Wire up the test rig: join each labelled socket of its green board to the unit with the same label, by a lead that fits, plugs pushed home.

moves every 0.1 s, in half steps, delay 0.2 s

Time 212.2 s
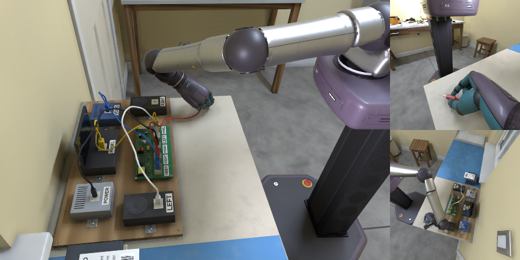C542 R519657461537583543573502432001t516535624i516557626m506545563r490541557l478542551e533576400

R534444501469516576500t502515495i502485495e524360498
R494444498462518593500t502517494i503483493e524350536
R460450494455520599500t501514495i502485494e519362568
R432460494453520600500t501509497i501490496e512386593
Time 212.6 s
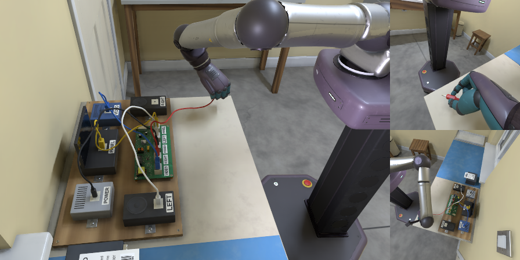C542 R529649461512594531566516427001t516535624i516557626m506545563r490543556l478542551e537556394

R417468490453520592500
R408474491454518579500t502512496i502488496
R402476489454518565500t502515495i502486495
R398476488456518553500t502517494i503484493
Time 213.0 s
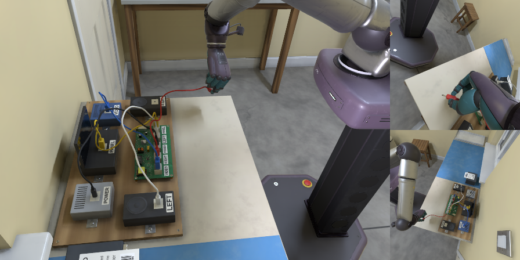C542 R518642459460591507544526414001t516535624i516557625m506545563r490543556l478542551e539536407

R396476487459520539500t502519493i503481492
R397476485460520529500t503521492i504479491
R398480484464520517500t503522492i504479491
R402490483469518510500
